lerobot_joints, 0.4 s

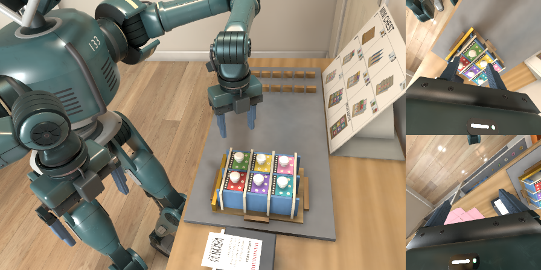R joints 110 52 -89 118 -71 98 -112, 373 -195 257, 0 0 -100, 0 100 0, 110. L joints 102 44 -94 110 -81 90 -150, 425 165 192, 1 -1 -100, 57 82 0, 60. Torso joints 371. Base. Camera 749 -303 706, -50 54 -68, 79 60 -11
{"right_j1.pos": 109.6, "right_j2.pos": 52.3, "right_j3.pos": -89.2, "right_j4.pos": 118.5, "right_j5.pos": -71.4, "right_j6.pos": 98.4, "right_j7.pos": -112.3, "right_grip.pos": 100, "left_j1.pos": 101.9, "left_j2.pos": 44.3, "left_j3.pos": -94.5, "left_j4.pos": 109.9, "left_j5.pos": -80.8, "left_j6.pos": 90.1, "left_j7.pos": -149.6, "left_grip.pos": 55, "t1.pos": 370.8, "forward.pos": 0.0, "left.pos": 0.0, "turn_left.pos": 0.0}

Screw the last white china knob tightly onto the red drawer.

{"right_j1.pos": 109.6, "right_j2.pos": 52.2, "right_j3.pos": -89.2, "right_j4.pos": 118.5, "right_j5.pos": -71.5, "right_j6.pos": 98.4, "right_j7.pos": -112.2, "right_grip.pos": 100, "left_j1.pos": 103.3, "left_j2.pos": 65.1, "left_j3.pos": -94.4, "left_j4.pos": 121.3, "left_j5.pos": -81.3, "left_j6.pos": 93.1, "left_j7.pos": -132.3, "left_grip.pos": 55, "t1.pos": 370.8, "forward.pos": -0.1, "left.pos": 0.0, "turn_left.pos": 0.0}
